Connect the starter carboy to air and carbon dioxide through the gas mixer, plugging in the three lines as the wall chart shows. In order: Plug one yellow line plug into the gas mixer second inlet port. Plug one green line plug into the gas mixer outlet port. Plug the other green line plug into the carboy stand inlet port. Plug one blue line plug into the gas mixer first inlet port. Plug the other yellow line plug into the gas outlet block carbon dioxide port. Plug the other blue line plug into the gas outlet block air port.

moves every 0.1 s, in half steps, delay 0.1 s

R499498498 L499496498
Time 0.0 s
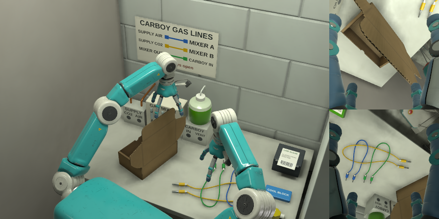C539 R543773509500600500420500560126t500427623i572500623m500572623r428500623e559743443 L496772595500600501580500441126t500573623i573500623m500427623r427500623e440749560

L497496495500496500500
L494494488500488500500
L487490480500478500500e473480496
L483488473500470500500e465478498
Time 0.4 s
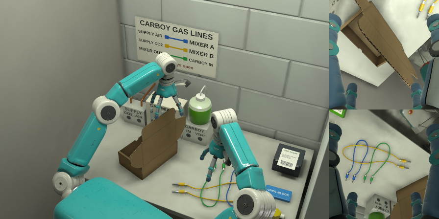C539 R543773509500600500420500560126t500427623i572500623m500572623r428500623e559743443 L495772593500600500585500448126t500573623i573500623m500427623r427500623e437746559

L482486466500466500500e464478496
L482486466500464500500e466480495
L482486466500464500500e467482497
L482488466500464500500e469484496
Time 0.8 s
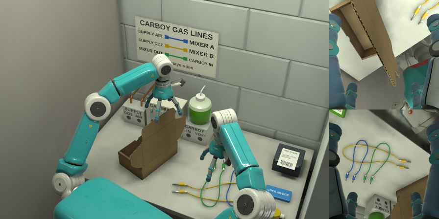C539 R543773509500600500420500560126t500427623i572500623m500572623r428500623e559743443 L491769586500600500596500472126t500573623i573500623m500427623r427500623e429742558

L482488466500464500500e471486497
L482486466501466502500e474486493
L482490466501466502500e474486493
L482494466500464500500e471488497
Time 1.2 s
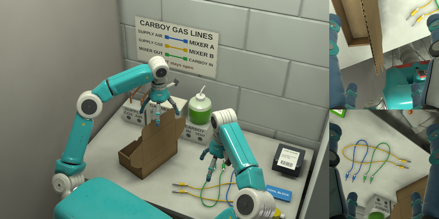C539 R543773509500600500420500560126t500427623i572500623m500572623r428500623e559743443 L488767580500600501600500495126t500573623i573500623m500427623r427500623e425739557

L482496466500464500500e472492499
L483498468500464500500e473494500
L484498465500466500500e476492497
L482496466500466500500e477492494
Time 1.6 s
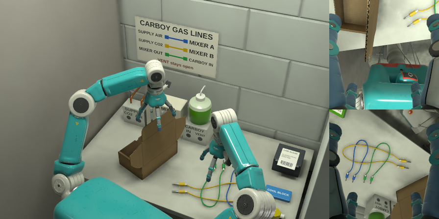C539 R543773509500600500420500560126t500427623i572500623m500572623r428500623e559743443 L485767573500600501597500522126t500573623i573500623m500427623r427500623e419737557

L482496466500464500500e476494497
L482496466500464500500e478496500
L482498466500464500500e479496502
L483498468500464500500e480498501
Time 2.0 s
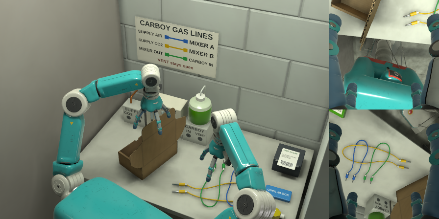C539 R543773509500600500420500560126t500427623i572500623m500572623r428500623e559743443 L481767566500600501588500547126t500573623i573500623m500427623r427500623e414736556

L483498468500466500500e483498502
L482498466500466500500e483498502
L484496470500470500500e486498503
L488496477500476500500e490500503
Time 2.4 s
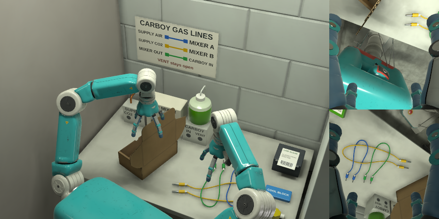C539 R543773509500600500420500560126t500427623i572500623m500572623r428500623e559743443 L478767559500600501573499569126t500573623i573500623m500427623r427500623e409735556

L492498488498484501500
L497498495
hold
hold
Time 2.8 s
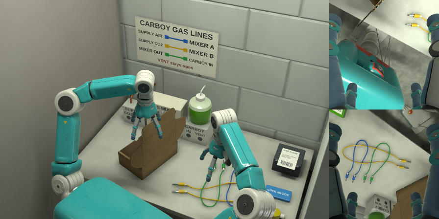C539 R543773509500600499420500560126t500427623i572500623m500572623r428500623e559743443 L476767557500600500566500575126t500573623i573500623m500427623r427500623e408735557

hold
hold
hold
L499496498
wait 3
R499494498 L497494499
R499490498e509502504 L496488497e501498506
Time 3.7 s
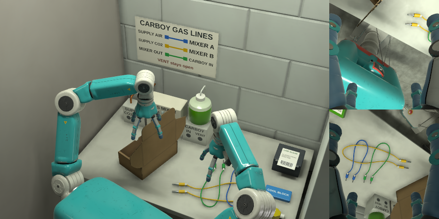C539 R543773509500600500420500560126t500427623i572500623m500572623r428500623e559743443 L476767557500600500566500575126t500573623i573500623m500427623r427500623e408735557

R496482497e516500510 L498482496502500499500e501492511
R498476496e516494510 L499476498e501486511
R499470498e513486507 L499470498e502480508
R499464498e511480508 L498464496e502472508
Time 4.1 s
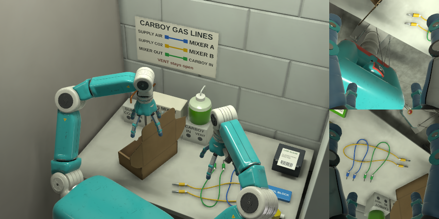C539 R543768509500600500420500560126t500427623i572500623m500572623r428500623e562742445 L476762556500600501566499575126t500573623i573500623m500427623r427500623e408732558

R499458498e511474508 L499460498e503468505
R499452498502500499500e506470508 L499452498e505466504
R497448499e505470509 L499448498e505466502
R497450499e503470510 L497450499e505466502
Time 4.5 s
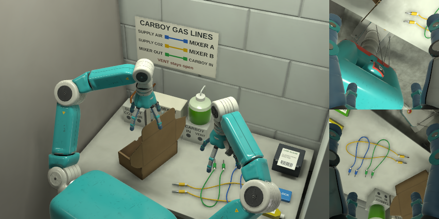C539 R543760509500600500420500560126t500427623i572500623m500572623r428500623e563737446 L476754556500600501566500575126t500573623i573500623m500427623r427500623e409727559

R499456498e504470507 L499456498e503466501
R499460498e505468504 L499462498e501466502
R499460498e502466504 L499460498e501464502
R499458498e502466504 L497458499e501464502
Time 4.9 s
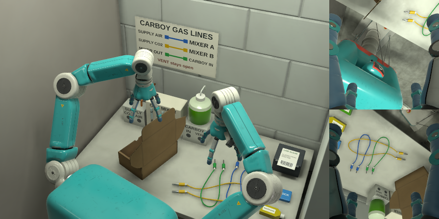C539 R543750509500600500420500560126t500427623i572500623m500572623r428500623e564730448 L476744556500600501566500575126t500573623i573500623m500427623r427500623e410719559

R499456498e503466505 L499456498e503464501
R499456498e503466505 L499454498e503462501
R500460500e502466504 L500458500e501462502
R500456500e502464504 L499458498e501462502
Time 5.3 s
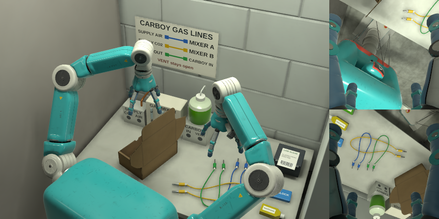C539 R543740509500600500420500560126t500427623i572500623m500572623r428500623e564721449 L476734556500600501566500575126t500573623i573500623m500427623r427500623e410709560

R499458498e503466505 L499458498e501462502
R499456498e503466505 L499456498e503462501
R499456498e500464504 L499456498e503462501
R497458499e499464503 L500458500e501464502
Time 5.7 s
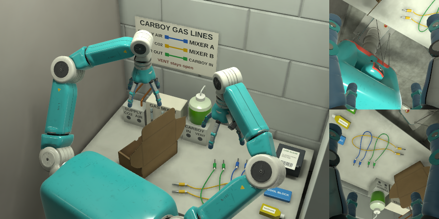C539 R543732509500600500420500560126t500427623i572500623m500572623r428500623e564715450 L476726556500600501566500575126t500573623i573500623m500427623r427500623e410703560

R497460499e501464502 L499460498e501464502
R499460498e501464502 L499460498e502464504
R499458498e501462502 L499458498e502464504
R499456498e498460501 L500454500e503462501
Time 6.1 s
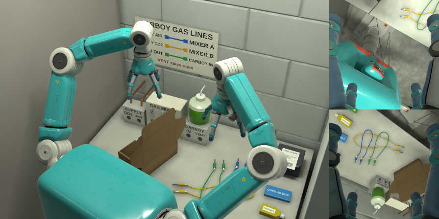C539 R543724509500600500420500560126t500427623i572500623m500572623r428500623e564707450 L476718556500600501566500575126t500573623i573500623m500427623r427500623e411695560

R499456498e498458501 L497456499e503462501
R499458498498500501500e498460501 L497460499e502464504
R500460500e500460500 L499460498e502464504
R500456500e500460500 L500456500e503462501
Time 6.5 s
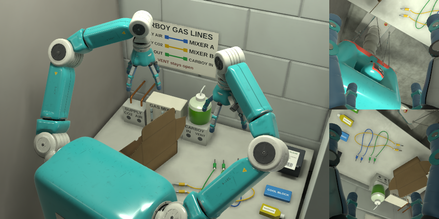C539 R543715509500600500420500560126t500427623i572500623m500572623r428500623e564698450 L476709557500600501566500575126t500573623i573500623m500427623r427500623e411686561

R499458498e500460500 L499458498e501462502
R498456496e500460500 L499458498e502464504
R497456499e500460500 L499456498e504464503
R500456500e500460500 L499456498e504462503
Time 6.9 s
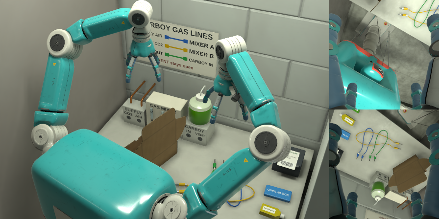C539 R543706509500600500420500560126t500427623i572500623m500572623r428500623e564689450 L476700557500600501566500575126t500573623i573500623m500427623r427500623e411678561

R499458498e502460499 L499458498e502462504
R499456498e500458500 L499456498e502462504
R499456498e500460500 L497456499e502462504
R499458498e502460499 L497458499e502464504
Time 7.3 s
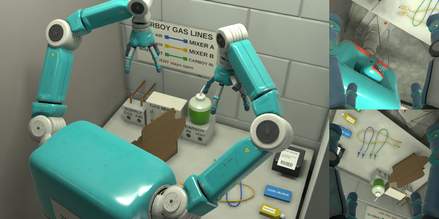C539 R543696509500600499420500560126t500427623i572500623m500572623r428500623e564678450 L476690557500600501566500575126t500573623i573500623m500427623r427500623e412668562

R499456498e500460500 L499456498e504464503
R499458498e500460500 L499458498e505464504
R499458498e500462500 L499458498500502500500e505464504
R499456498e500460500 L499456498e505464504
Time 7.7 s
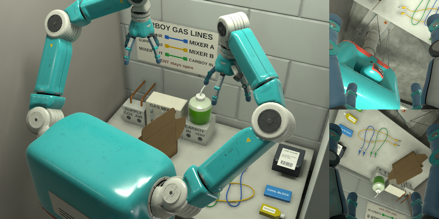C539 R543688509500600499420500560126t500427623i572500623m500572623r428500623e564671450 L476682557500600501566500575126t500573623i573500623m500427623r427500623e412662563

R497460499e502460499 L499460498e504466507
R497466499e504462498 L499466498e500466509
R499472498e505468497 L497472499e500470509
R499478498e504478498 L499478498e502482508
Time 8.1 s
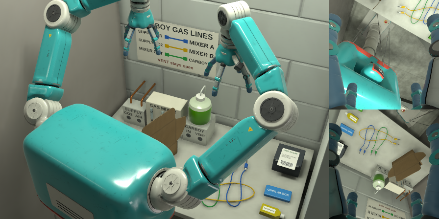C539 R543680509500600499420500560126t500427623i572500623m500572623r428500623e564662450 L476674557500600501566500575126t500573623i573500623m500427623r427500623e413654564

R499484498e502488499 L499484498e503492505
Le504500503
hold
hold
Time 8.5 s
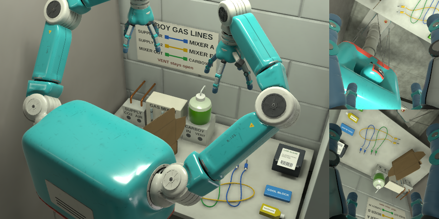C539 R543679509500600499420500560126t500427623i572500623m500572623r428500623e564659450 L476672557500600501566500575126t500573623i573500623m500427623r427500623e413652565

hold
hold
B500500498
B502500491
B504500479
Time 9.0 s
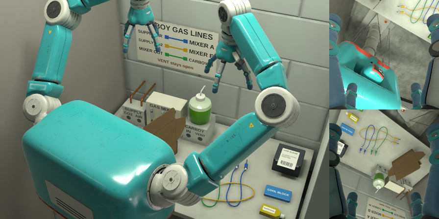C539 R543678509500600499420500560126t500427623i572500623m500572623r428500623e564659450 L477672557500600501566500575126t500573623i573500623m500427623r427500623e413652565

B505499467
B507498457
L501498497 B510497449
R504498498 L504498500 B511496442
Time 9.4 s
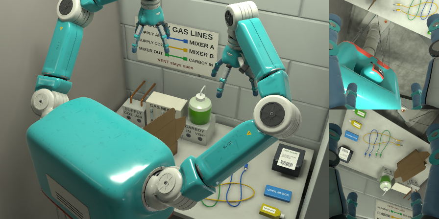C539 R547678501500600500427500568126t500427623i572500623m500572623r428500623e563659442 L487672555500600501574500567126t500573623i573500623m500427623r427500623e423652570

B512494437
B513492435
B514490439
B515487440
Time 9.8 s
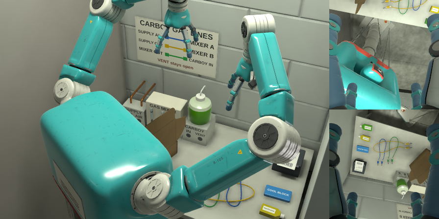C539 R555678483500600500444500583126t500427623i572500623m500572623r428500623e557659422 L508672550500600501587500549126t500573623i573500623m500427623r427500623e448652578

B516485438
B516483442
B515481447
B514479454
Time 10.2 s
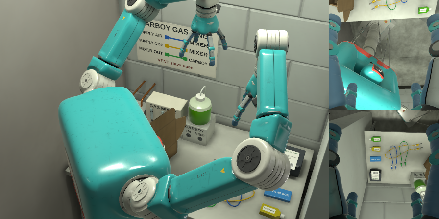C539 R559678463500600500465500594126t500427623i572500623m500572623r428500623e546659404 L529672539500600501596500527126t500573623i573500623m500427623r427500623e477652581

B513477462
B512475469
B510474477
B507472488
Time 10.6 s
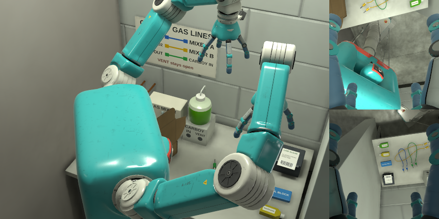C539 R559678449500600500482500598126t500427623i572500623m500572623r428500623e536659392 L543672529500600501600500510126t500573623i573500623m500427623r427500623e501652579

B504471499
R495496503 B501470506
hold
L493496499
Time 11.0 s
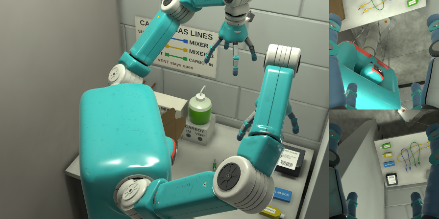C539 R561678448499600500484500599126t500427623i572500623m500572623r428500623e534659390 L546672528500600500600500508126t500573623i573500623m500427623r427500623e507652578

hold
hold
hold
hold
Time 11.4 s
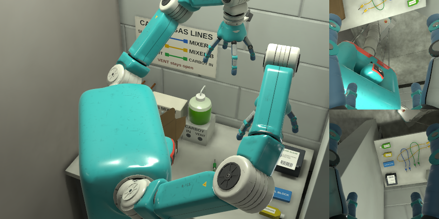C539 R561678448500600500484500599126t500427623i572500623m500572623r428500623e535659391 L546672528500600501600500508126t500573623i573500623m500427623r427500623e506652578

hold
hold
L501506511494498501500t500494500i494500500m500506500r506500500e493502517 B500500500
L505518527488494504500t500488500i488500500m500512500r512500500e486504534
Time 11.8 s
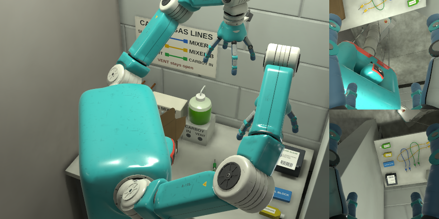C539 R561678448500600500484500599126t500427623i572500623m500572623r428500623e535659391 L546672529500600500600500508126t500572623i573500623m500427623r427500623e506652578

L509528543485488506500t500489500i488500500m500512500r512500500e486514550
R496498500 L509534552481482507500t500491500i489500500m500511500r511500500
R494496497 L508540554478476509500t500494500i489500500m500511500r511500500
L510544558476472510500t500495500i489500500m500511500r511500500
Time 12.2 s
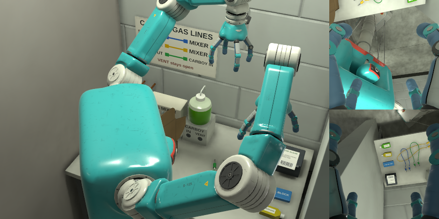C539 R561678448500600500483500599126t500427623i572500623m500572623r428500623e536659391 L548679538496599487598506519103t500559624i558500624m500442624r442500624e503655589

L510548562477472512500t500495500i489500500m500511500r511500500
L507552566478472514500t500494500i489500500m500511500r511500500
R496498500 L504554568476472515500t500492500i496500500m500504500r504500500
L500554570476472515500t500491500i495500500m500505500r505500500
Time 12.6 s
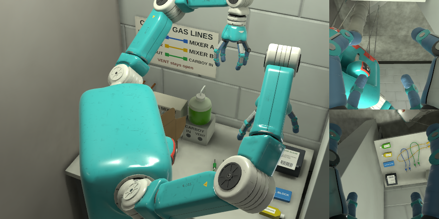C539 R561678448499600500484500599126t500427623i572500623m500572623r428500623e535659390 L551691551491594468591521537083t500552624i545500624m500455624r455500624e500665604

R498498501 L499556572478474514500t500491500
R499498503 L498560573479472516500t500496500i486500498m500514498r514500498
L495562573480472517500t500498500i499500500m500501500r501500500
L490562573481472516500t500499500i502500500m500498500r498500500
